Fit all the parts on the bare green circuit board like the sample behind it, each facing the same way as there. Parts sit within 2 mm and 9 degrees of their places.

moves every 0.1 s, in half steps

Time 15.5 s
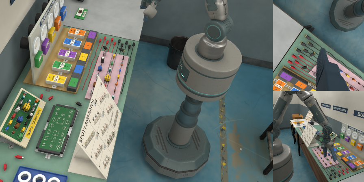C547 R570819702500600500521500402090e619682664

R502498498
B501502500
B505508500
B510517500
B515527500
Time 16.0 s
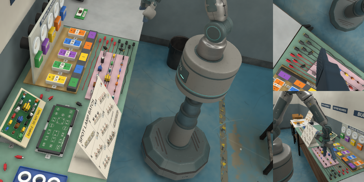C547 R569819699500600500521500402090e618682661

B519535500
R503496497 B523542500
B526548500
B530554499
B532558499
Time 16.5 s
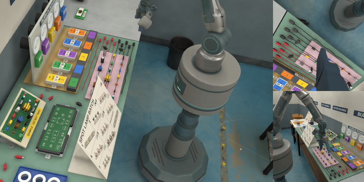C547 R561819670500600500521500402090e611682636

B534561500
B535562500
B535563500
B534562500
B533560500
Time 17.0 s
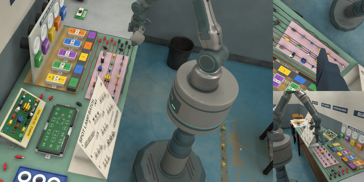C547 R551819635500600500521500402090e601682601

B531556500
B528551500
B525545500
B521538500
B517530500
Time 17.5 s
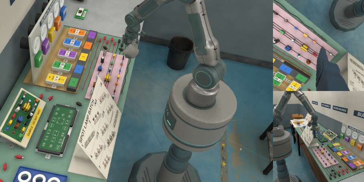C547 R543819609500600500521500402090e593682573

B512522500
B508513499
hold
hold
hold
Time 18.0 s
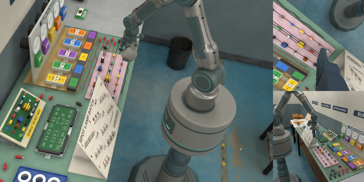C547 R542819604500600500521500402090e591682567

hold
hold
hold
hold
hold
R502504498e498508502
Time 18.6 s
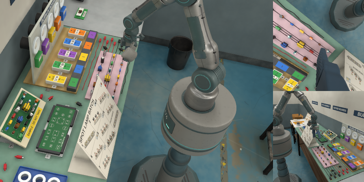C547 R542819604500600500521500402090e590682567

R502518498e498522502
R502536498e498538502
R502546498e495548503
R502544498e498548502
R502536498e502544498
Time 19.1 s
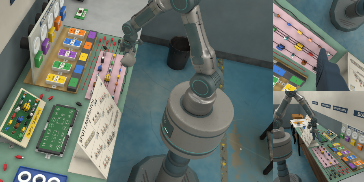C547 R542830604500600500521500402090e590691567

R502520498e502530498
hold
hold
hold
hold
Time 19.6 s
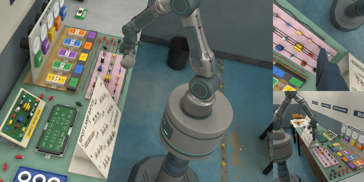C547 R542832604500600500521500402090e591694567

hold
E508508
E531532
E565565
E596597
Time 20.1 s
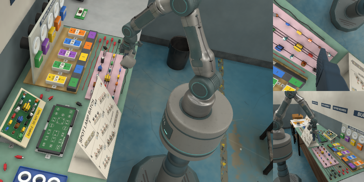C547 R542832604500600500521500402090e590694567

E615616
E616616
E598598
E564564
hold
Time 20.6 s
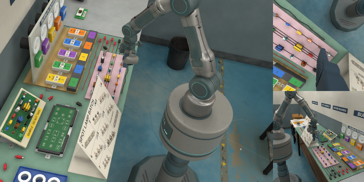C547 R542832604500600500521500402090e590694567

hold
hold
hold
hold
hold
R491478494500492500500
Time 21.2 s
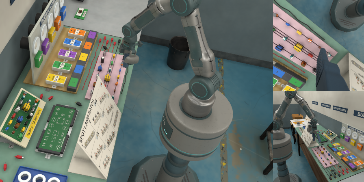C547 R542832604500600500521500402090e590694567

R474462490500484500500
R442460484500476500500
R415472478500470500500
R401484476500468500500
R399492473499466502500
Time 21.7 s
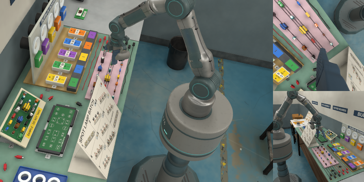C547 R522824599501600500544500410090e585696563

R400496473499466502500
R401496473501468503500
R401498473501468503500
R404498473499468502500
R414498477499468502500
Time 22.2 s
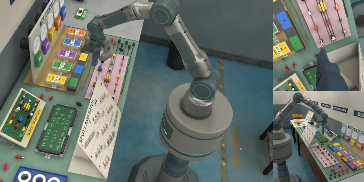C547 R496824593501600500569499427090e570706562

R427498482500468503500
R451496487500474503500
R470496489501480502500
R488496494
hold
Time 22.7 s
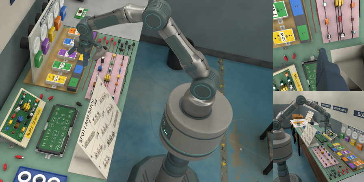C547 R486824591500600500581500441090e563712561

R502496499
hold
R502498499
hold
R503496498
hold
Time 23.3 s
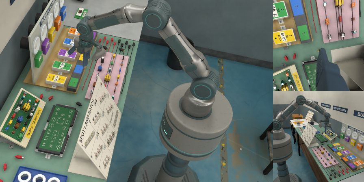C547 R486824591500600500580500441090e563712561

hold
R504496499
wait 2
R522512506497526500460
R542528514497558500460
R559540521496590498460
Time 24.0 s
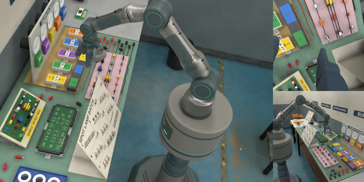C547 R491828593500600499562499421064e564711562

R562544522496608496460
R563550521495618497473
R559552520494622500500
R558554521494622501500
R554556520494622502500
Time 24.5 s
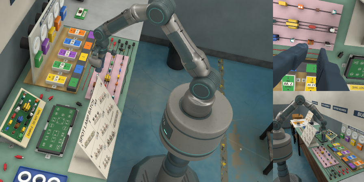C547 R505841598498600494470493405024e568711569

R547562517495622504500
R540566514496622505500
R532570511497620506500
R523568509498616506500
R513554505500596504500
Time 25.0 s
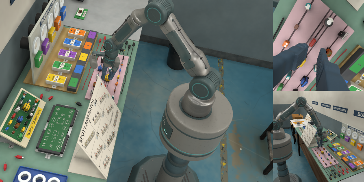C547 R514861602487599498401487491024e567716575

R506536503501570504500
R502516500500538502500
R502502498500514502500
R502496498
hold
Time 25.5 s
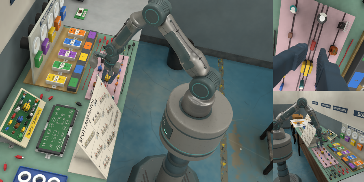C547 R514864602486599502402486515024e565718576

R502502500500498500494
R504526499
R504552497502500500500
R504558497
R502546498
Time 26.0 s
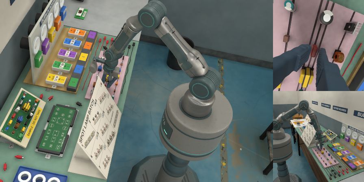C547 R514874602486599502402486515018e561724578

R506528497
R506516497
R506506497
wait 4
R502496500
hold
hold
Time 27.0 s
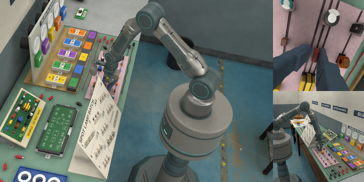C547 R515878602486599502402486515018e559728579

R502496498
hold
hold
R502498500500500500491
hold
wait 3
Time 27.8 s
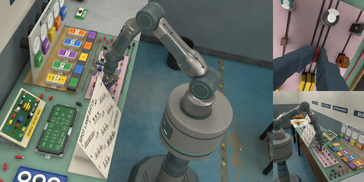C547 R515878602486599502402486515010e559728579

hold
R502470498500500502497
R502442498
R492416497
R475410494
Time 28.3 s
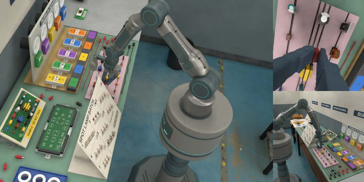C547 R514866602485599503402485515010e563720576

R441422486
R415446474
R401472460
R401488448
R410496434
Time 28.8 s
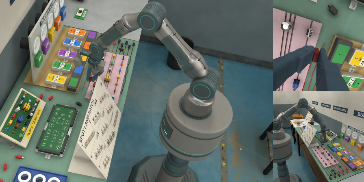C547 R491856593486599503402486515010e559720567

R416496425
R425496416
R430496409
R436496404
R439498404
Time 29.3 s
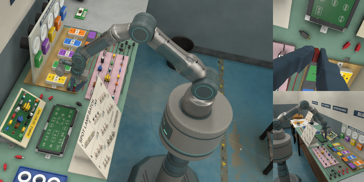C547 R471856570486599503402486515010e550726554

R445498401
R449496398498500500500
R454496396
R458496395
R460498393
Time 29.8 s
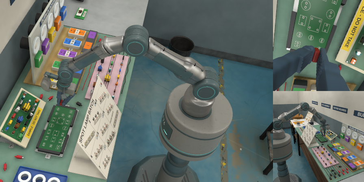C547 R458856544487599502402486515010e544733540

R462498392
R466502390
R468504393
R474516405
R481528424
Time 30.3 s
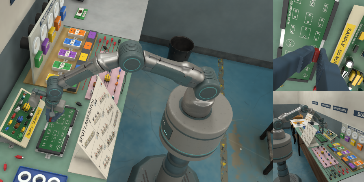C547 R449859517487599502402486515010e539743525

R490532457
R496528484
R502514500
hold
R502496500
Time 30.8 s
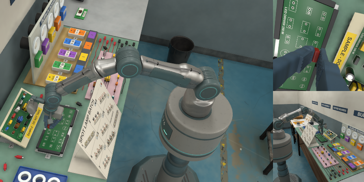C547 R448864513486599502402486515010e538749522

hold
R502502500
R500520502
R496540503
R498542500
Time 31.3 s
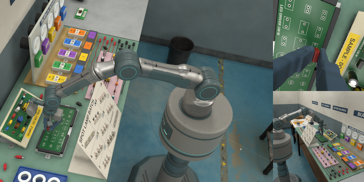C547 R447870514486599502402486515010e536752522

R500530500
R504518499
R504512501
R502508500
R502506500
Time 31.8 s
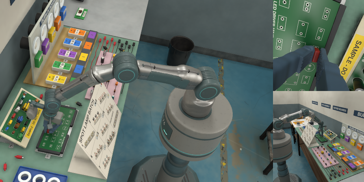C547 R447875514486599502402486515010e535757522

R502504500
hold
hold
R502498500500500500504
hold
hold
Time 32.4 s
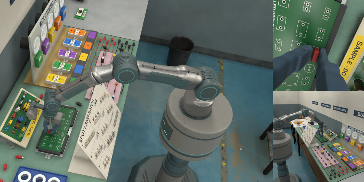C547 R447875514486599502402486515014e535758522

hold
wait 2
R502470500
R503442504
R509422523
R523428547
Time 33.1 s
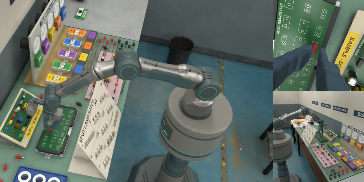C547 R448866515486599502402486515014e537750523

R533446576
R542472595500500500504
R550490604
R552496606502500498500
R553496603
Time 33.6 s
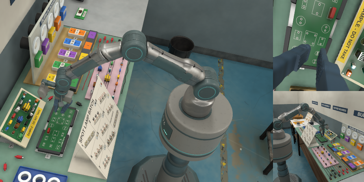C547 R458859539486599502402486515018e542735536

R555498603
R557496601500500498500
R557496601
R557496601
R557498601
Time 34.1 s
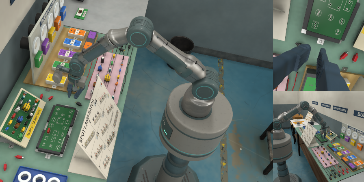C547 R472859566487599502402487515018e548728551

R559498599502500498500
R561498598
R561496598
R560496598500500498500
R560498598
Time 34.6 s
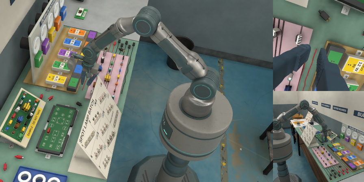C547 R487859592488599501402488514018e555724566

R560498599
R562496596
R562496596502500498500
R564496596
R564498596
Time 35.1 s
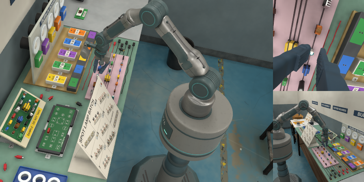C547 R503859618489599501402489514018e563724581

R564498596
R566498596
R566496596
R566496594502500498500
R568498594
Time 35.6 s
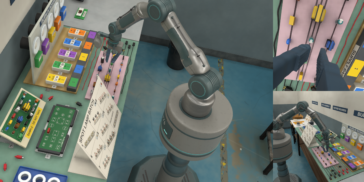C547 R520859643489599501402489514018e573726595

R567498594
R571500591
R570506587500502498500
R563518576
R551526561
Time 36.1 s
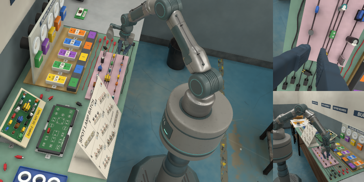C547 R537861667491600501402491515018e583732608

R531532534
R514528510
R504516499
R502504498502500500500
hold
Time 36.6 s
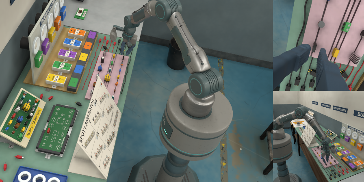C547 R541867671491600501402491515018e584737612

R502496498
R502498498500500500496
R504514497
R506532497
R506540499
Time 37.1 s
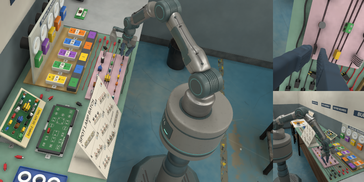C547 R541871671491600501401491515014e583739612

R504538499
R504528497
R506518497
hold
R504500497
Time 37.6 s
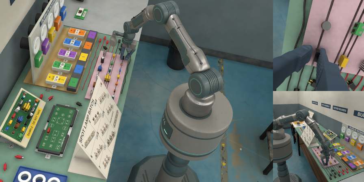C547 R542878671491600501402491515014e583744614

hold
hold
R502496498500500500492
hold
hold
hold
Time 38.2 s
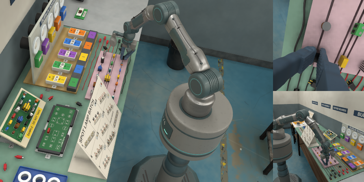C547 R542878671491600501401491515007e582744614

hold
hold
R502470500
R500442498
R490416487
R476414471
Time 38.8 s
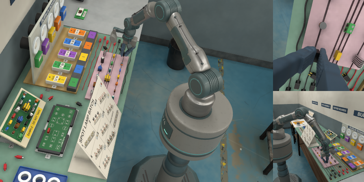C547 R541868670491600501402491515007e584737611

R454432446
R435458427
R427482416
R427492414
R430496411
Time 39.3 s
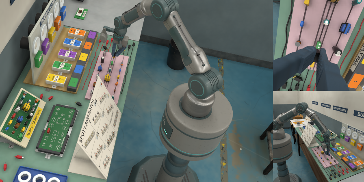C547 R525858652491600502401491515007e576728599

R432496407
R434496405
R434496405
R437498404
R439498402
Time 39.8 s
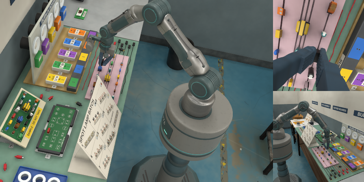C547 R507858628491600502401491515007e565726586

R443496399
R445496399
R447496399
R448498396
R452498396
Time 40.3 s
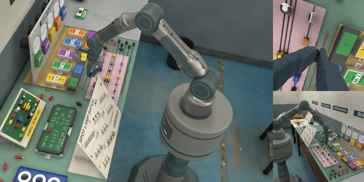C547 R491858602491600502401491515007e557725571

R456498393
R458496393
R460496391
R462496390
R466496390
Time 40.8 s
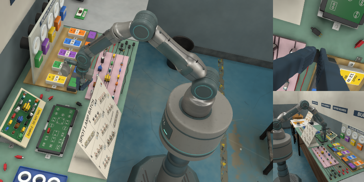C547 R480858574491600502402491515007e550726556

R468496390
R470496389
R473498387
R477498386
R479496386
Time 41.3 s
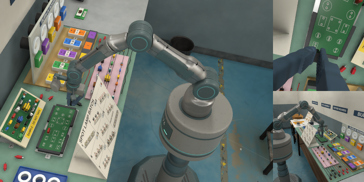C547 R472858545491600502402491515007e546728539

R481498386
R483500385
R486506389
R489516400
R494528420
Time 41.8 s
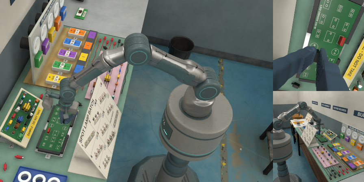C547 R467859519491600502402491515007e544733523

R497532454
R500528484
R502516500
hold
hold
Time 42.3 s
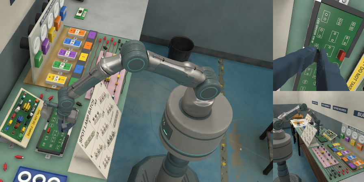C547 R466866510491600501402491515007e542738520

R502496500
R502500500
R500512500
R498526500
R498530502
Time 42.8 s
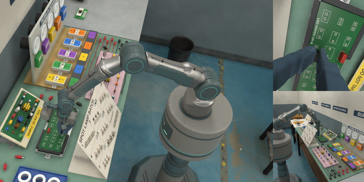C547 R466870510491600501402491515007e541740520

R500526502
R502518500
R504512499
R502508500
R502506500
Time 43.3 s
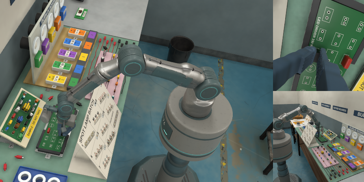C547 R466875511491600501402491515007e540744520

R502504500
hold
hold
hold
R502498500500500500504
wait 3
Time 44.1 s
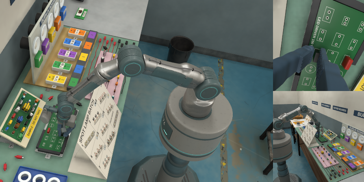C547 R466875510491600501402491515011e539744520

hold
hold
R500470500
R501444504
R503426524500496500500
R509430549500490498500
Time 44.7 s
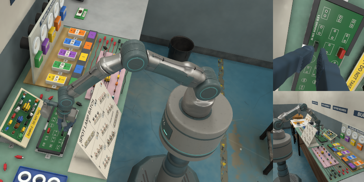C547 R466865514491600501401491513011e542738521

R511448579500482498500
R515472601500474498525
R518490611502468498500
R520494612502464498500
R524496611500462498500
